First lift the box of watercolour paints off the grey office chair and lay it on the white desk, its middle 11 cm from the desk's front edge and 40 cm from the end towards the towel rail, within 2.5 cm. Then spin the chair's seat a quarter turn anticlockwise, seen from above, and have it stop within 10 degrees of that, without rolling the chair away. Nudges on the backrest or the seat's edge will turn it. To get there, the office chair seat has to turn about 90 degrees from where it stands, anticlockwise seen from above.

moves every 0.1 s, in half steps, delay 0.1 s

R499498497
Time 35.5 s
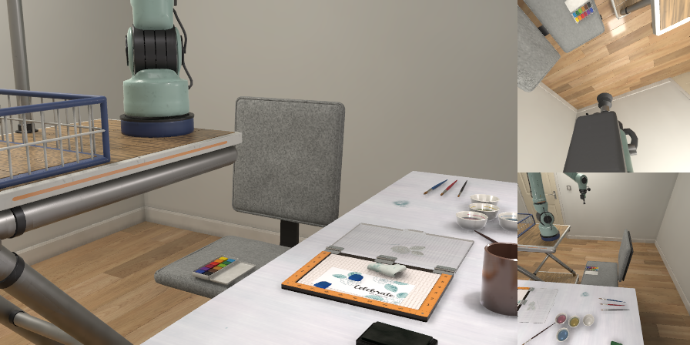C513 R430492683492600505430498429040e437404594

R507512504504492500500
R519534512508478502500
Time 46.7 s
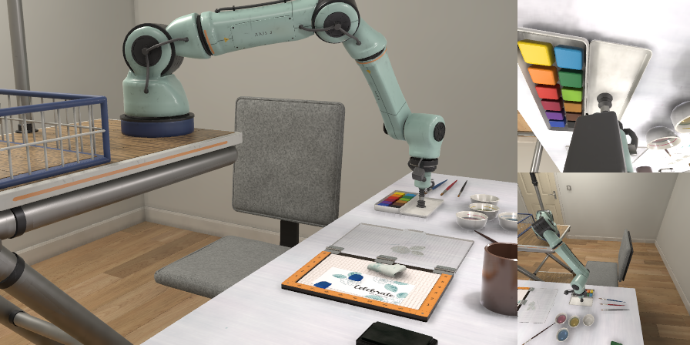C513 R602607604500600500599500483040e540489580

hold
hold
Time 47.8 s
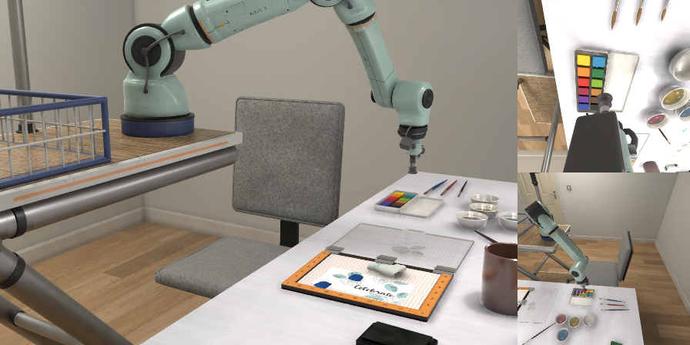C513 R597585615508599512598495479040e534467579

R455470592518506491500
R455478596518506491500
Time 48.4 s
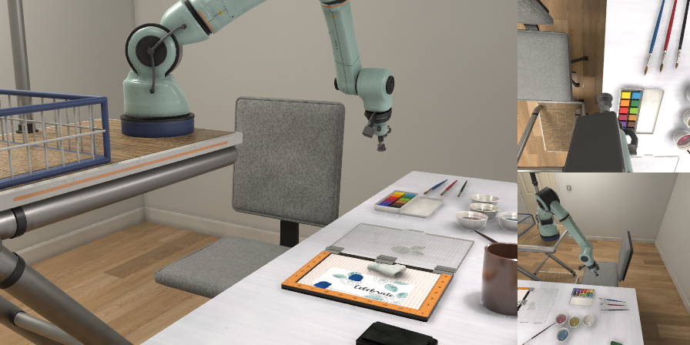C513 R583577646519593532596491472040e527454598

R454482593517504493500
R453480595515504492500
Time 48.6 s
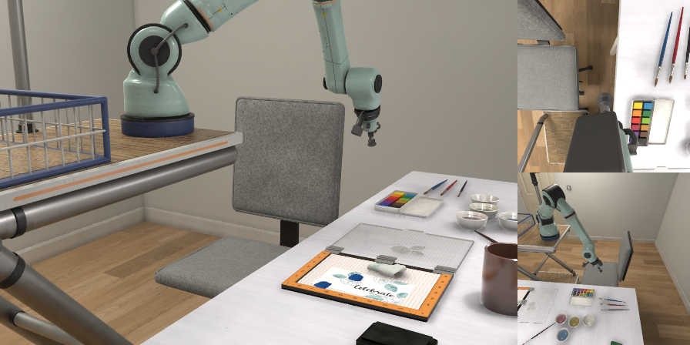C513 R578575656522590539595490470040e523451608

R454482593514502491500
R456482594513502489500
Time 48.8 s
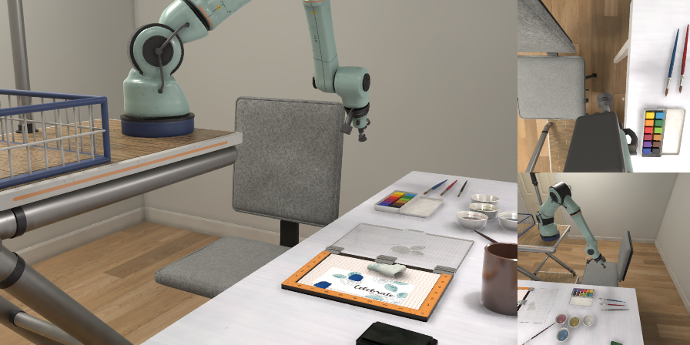C513 R573573667525586544594489468040e519449618

R458484595509502487500
R459486598505502487500
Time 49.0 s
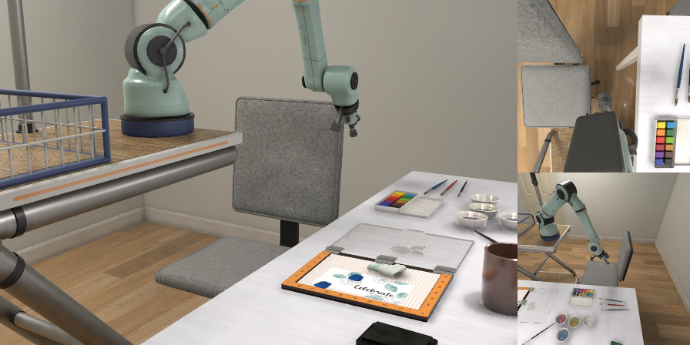C513 R568572677529583548593487466040e513448629

R463488598498500490500
R466492597494498490500
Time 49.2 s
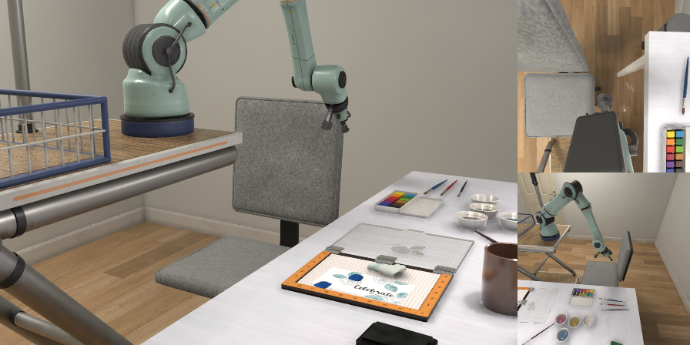C513 R564570689533581549592483466040e506449641

R469494594491498491500
R475494584491498491500
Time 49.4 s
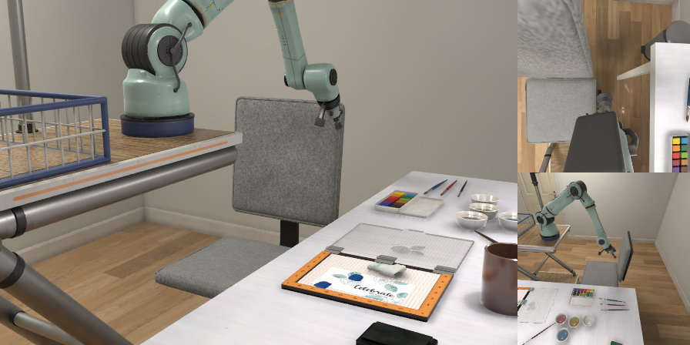C513 R560570699535581548592479467040e498450651

R481496567493498492500
R488496545
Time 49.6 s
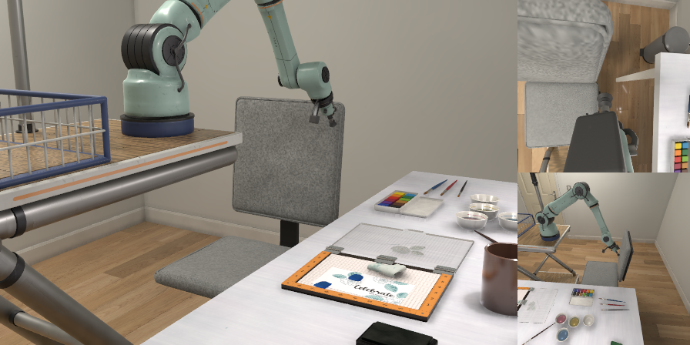C513 R558569709538581545592475468040e490453659

R494498517
hold
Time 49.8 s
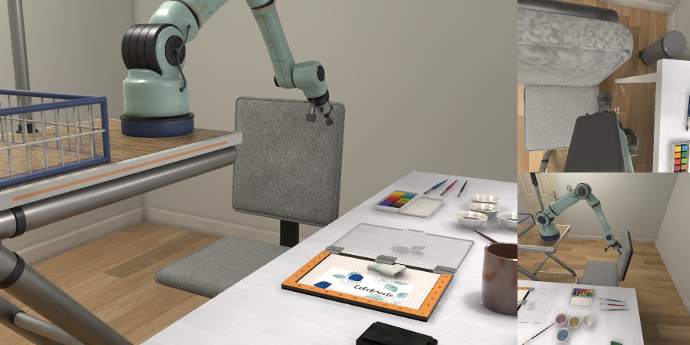C513 R556569715539581544591473469040e486455664

hold
R500498500498500499500
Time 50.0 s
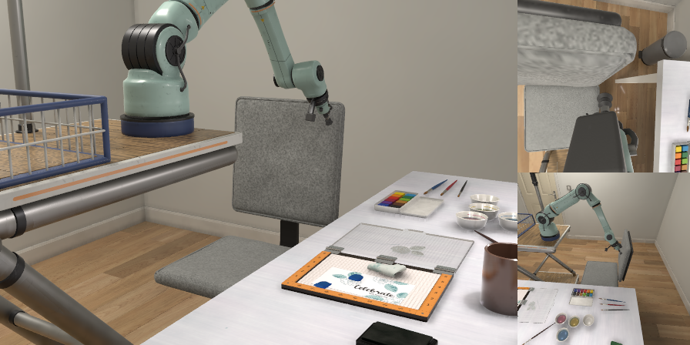C513 R556569715539581544591473469040e486455664

hold
hold
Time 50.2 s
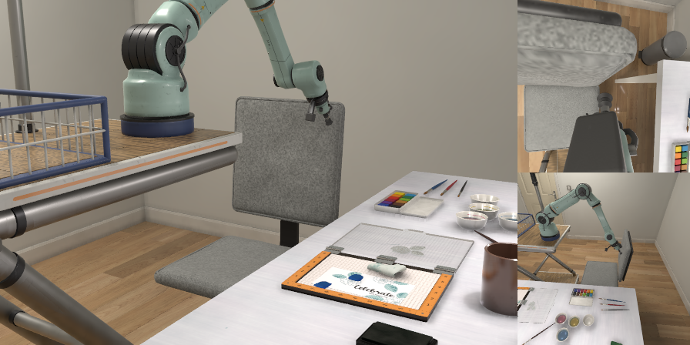C513 R556569715539581543591473469040e486455664

R493496514502496501500
R488496532503492499500
